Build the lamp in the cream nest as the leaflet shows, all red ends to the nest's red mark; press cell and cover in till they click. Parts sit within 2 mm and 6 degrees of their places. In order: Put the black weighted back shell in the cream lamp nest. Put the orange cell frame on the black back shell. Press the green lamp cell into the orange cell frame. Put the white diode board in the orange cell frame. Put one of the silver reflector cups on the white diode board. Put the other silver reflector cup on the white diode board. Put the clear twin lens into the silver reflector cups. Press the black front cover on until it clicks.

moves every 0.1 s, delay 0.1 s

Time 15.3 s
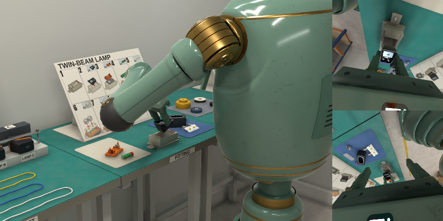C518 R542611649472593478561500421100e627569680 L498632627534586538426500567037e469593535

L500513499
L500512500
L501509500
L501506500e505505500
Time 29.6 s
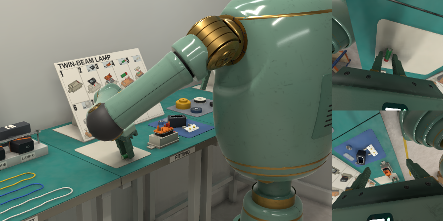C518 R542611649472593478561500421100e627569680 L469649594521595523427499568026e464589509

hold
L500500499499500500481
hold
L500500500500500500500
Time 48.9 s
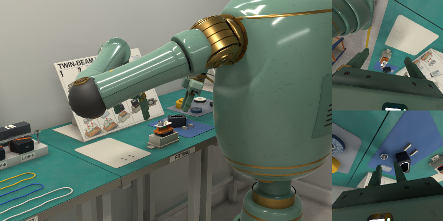C518 R518639684466594494512499401033e607590670 L474611585519593530416500554099e457570497

Re500505496
hold
hold
hold
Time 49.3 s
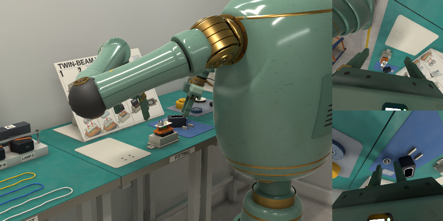C518 R518643685466594495511499401033e607592669 L474611585519593530416500554099e457570497

hold
hold
R500499499
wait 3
R500506500
R499512501
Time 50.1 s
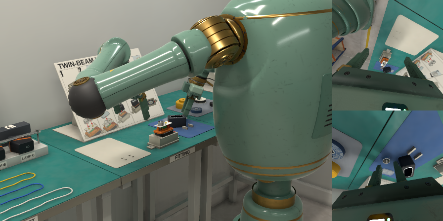C518 R518643684466594495511499401033e607592669 L474611585519593530416500554099e457570497

R500514500
R500511500
R500506499
hold
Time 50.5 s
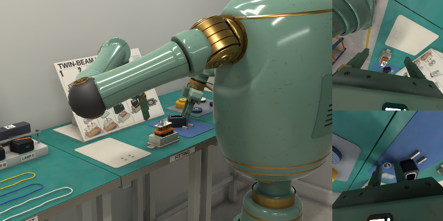C518 R518648685466594495511499401033e606594667 L474611585519593530416500554099e457570497

hold
R501499500500501500486
hold
R500499500500500500500
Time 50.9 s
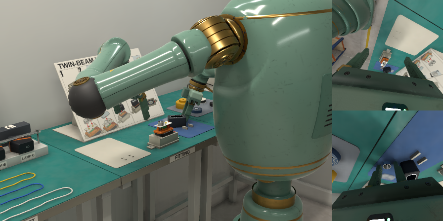C518 R518648685466594495511499401021e606594667 L474611585519593530416500554099e457570497

hold
R500500500
hold
R501500500500500500497
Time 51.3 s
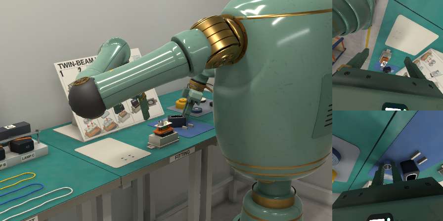C518 R518648685466594495511499401021e606594667 L474611585519593530416500554099e457570497

hold
R500499500
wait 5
R500491499
R500480498500498500500
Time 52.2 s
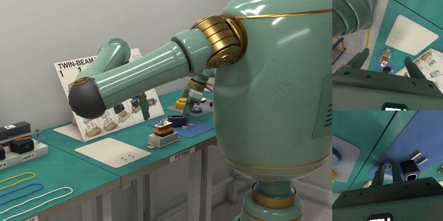C518 R518647685466594495511499401021e606594667 L474611585519593530416500554099e457570497

R499468494500495500500
R497462488500492500500
R493464477500489500500
R489472465500487500500
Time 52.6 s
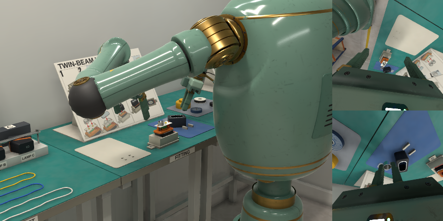C518 R516634681466594493519499402021e606590670 L474611585519593530416500554099e457570497

R487483456500486500500
R485490451499485500500
R484494449499485499500
R484495448499485500500
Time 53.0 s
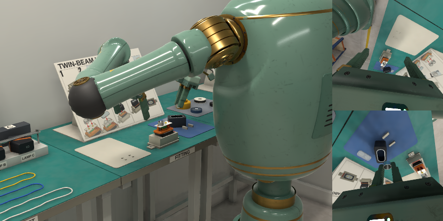C518 R510628663468594486539499408021e600589671 L474611585519593530416500554099e457570497

R484496449500485500500e474507489
R485496450500485500500e473507487
R485496450500487500500e472505486
R485496452499488500500
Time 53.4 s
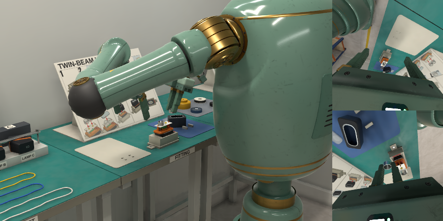C518 R504626641472594479557499418021e589591667 L474611585519593530416500554099e457570497

R489499462499491500500
R493502475500494500500
R497502488
R499501496
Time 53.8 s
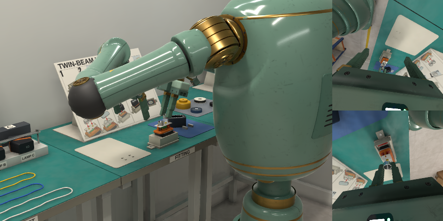C518 R499626627475594476567499425021e580592662 L474611585519593530416500554099e457570497

hold
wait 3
R501500501
hold
hold
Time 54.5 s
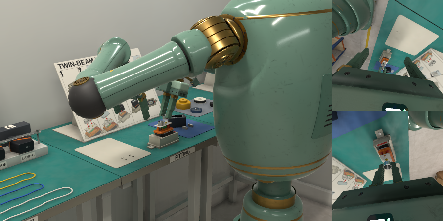C518 R499627627475594476567499425021e580592661 L474611585519593530416500554099e457570497

hold
R500503500
R500507500
R501508500
R501507500
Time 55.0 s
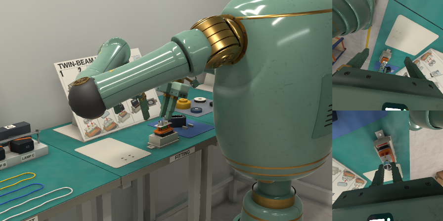C518 R499628627475594476566499425021e580593661 L474611585519593530416500554099e457570497

R500505500
R500504499
hold
hold
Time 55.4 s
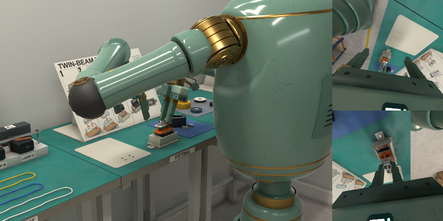C518 R499631627475594476567499425021e581594660 L474611585519593530416500554099e457570497

hold
hold
R500499500500500500509
hold
hold
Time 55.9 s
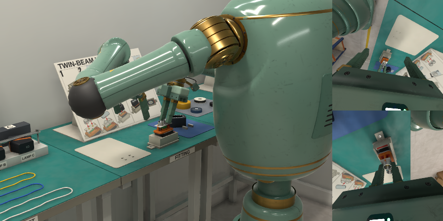C518 R499631627475594476567499425030e581594660 L474611585519593530416500554099e457570497

R501500500
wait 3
R500490502500503500500
R500481508500507500500
R500484526500516500500
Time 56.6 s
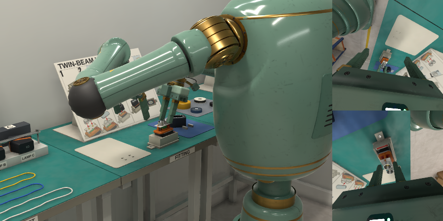C518 R499630628474594476565499424030e581594661 L474611585519593530416500554099e457570497

R501494544501525500534e515497510
R502503554501532500500
R502508556500536501500
R502510555500537501500
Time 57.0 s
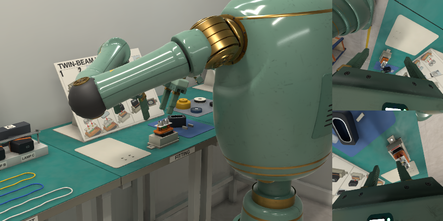C518 R500626644468594487537499407063e586592665 L474611585519593530416500554099e457570497

R503510555501537500500
R503510555501537500500
R503511554501537501500
R504517550501533501500
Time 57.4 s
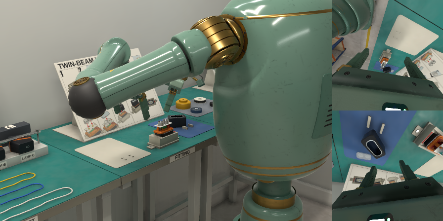C518 R501631667466594505484500401064e590591667 L474611585519593530416500554099e457570497

R503522543500529500500
R502523528500522500500
R501521514501514500500
R501513505501507501500
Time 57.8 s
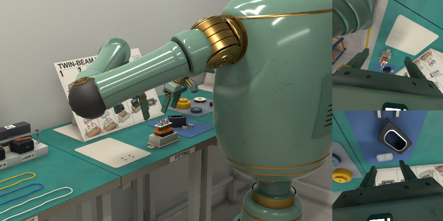C518 R502639685471594519445499417064e589592666 L474611585519593530416500554099e457570497

hold
R501500499501500500500
R500500499
R500501499
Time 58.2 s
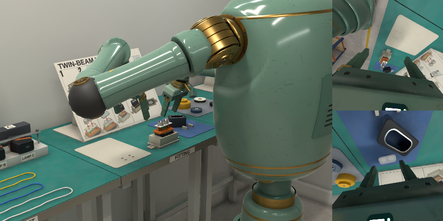C518 R502642686472594521440500420064e589593665 L474611585519593530416500554099e457570497

R499507500
R498513500
R498514500
R500511500500501500500
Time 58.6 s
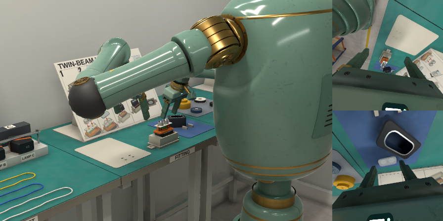C518 R502645686472594521440500420064e588594664 L474611585519593530416500554099e457570497

R501506500
hold
hold
R500499500500500500484
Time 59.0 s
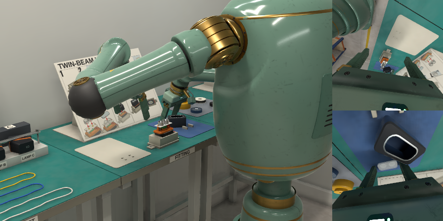C518 R502649686472594522439500421064e588595663 L474611585519593530416500554099e457570497

hold
hold
hold
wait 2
R500490499
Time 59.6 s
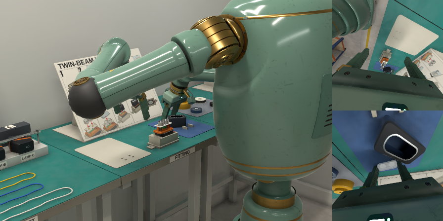C518 R502649686472594522439500421051e588595663 L474611585519593530416500554099e457570497

R500480498
R500468495
R500462489500501500500
R499464476500502500500
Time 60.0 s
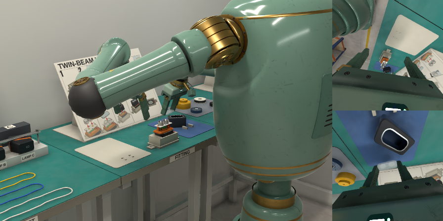C518 R501639685472593522439500421051e588593664 L474611585519593530416500554099e457570497

R498471464500502499500
R497481454500502499500
R496490449499503500500
R497495446499503500500
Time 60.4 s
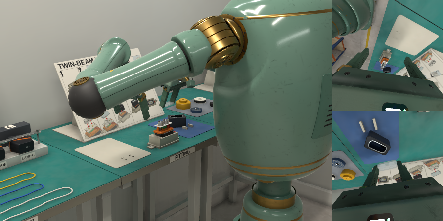C518 R500628669473593523437501423051e586593664 L474611585519593530416500554099e457570497

R497495446500502499500
R497495446500502499500
R496496447500502500500
R497496447500502500500
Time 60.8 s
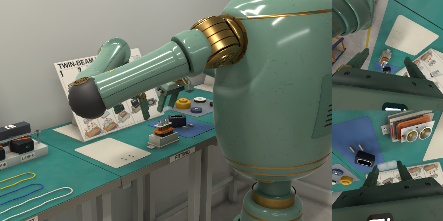C518 R499626647474594524434500425051e579597656 L474611585519593530416500554099e457570497

R497496450500502500500
R497499460
R498502474500501499500
R500503487
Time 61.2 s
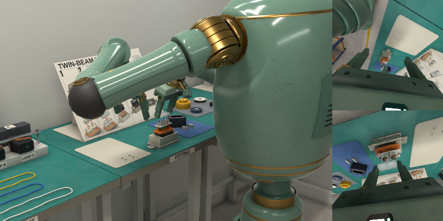C518 R497625628474593525432501427051e571600647 L474611585519593530416500554099e457570497

hold
hold
hold
R501501500499500502500
R501503500498500503500
